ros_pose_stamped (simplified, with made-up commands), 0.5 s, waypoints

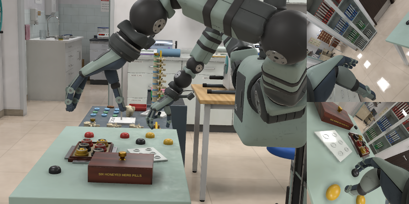R 358 -414 76, -1 0 -100, 92 39 -1, 53, tips 12 6 104, 20 72 105, 5 72 105, -8 33 55. L 468 378 308, 0 0 -100, -100 0 0, 81, tips 13 10 103, 18 -89 104, 3 -89 105, -11 -90 102. Base. Camera 329 1215 482, 3 -98 -19, -100 -4 3
right_pose: {position: {x: 0.3581, y: -0.4136, z: 0.0759}, orientation: {x: -0.552, y: -0.834, z: 0.001, w: 0.005}}
right_gripper: {position: 0.0530}
right_thumb: {thumb_x: 0.0123, thumb_y: 0.0063, thumb_z: 0.1043}
right_index: {index_x: 0.0202, index_y: 0.0722, index_z: 0.1052}
right_middle: {middle_x: 0.0053, middle_y: 0.0717, middle_z: 0.1051}
right_ring: {ring_x: -0.0081, ring_y: 0.0333, ring_z: 0.0548}
left_pose: {position: {x: 0.4683, y: 0.3777, z: 0.3081}, orientation: {x: 0.707, y: -0.707, z: -0.001, w: 0.001}}
left_gripper: {position: 0.0806}
left_thumb: {thumb_x: 0.0126, thumb_y: 0.0103, thumb_z: 0.1033}
left_index: {index_x: 0.0177, index_y: -0.0890, index_z: 0.1043}
left_middle: {middle_x: 0.0034, middle_y: -0.0895, middle_z: 0.1053}
left_ring: {ring_x: -0.0106, ring_y: -0.0901, ring_z: 0.1021}
base: {forward: 0.0000, left: 0.0000, turn_left: 0.000}

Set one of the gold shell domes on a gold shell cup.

right_pose: {position: {x: 0.3225, y: -0.4281, z: 0.0597}, orientation: {x: -0.550, y: -0.835, z: 0.005, w: 0.003}}
right_gripper: {position: 0.0525}
right_thumb: {thumb_x: 0.0124, thumb_y: 0.0063, thumb_z: 0.1043}
right_index: {index_x: 0.0202, index_y: 0.0717, index_z: 0.1054}
right_middle: {middle_x: 0.0056, middle_y: 0.0716, middle_z: 0.1051}
right_ring: {ring_x: -0.0081, ring_y: 0.0333, ring_z: 0.0549}
left_pose: {position: {x: 0.4682, y: 0.3769, z: 0.3087}, orientation: {x: 0.707, y: -0.707, z: 0.000, w: 0.000}}
base: {forward: -0.0006, left: -0.0003, turn_left: 0.000}
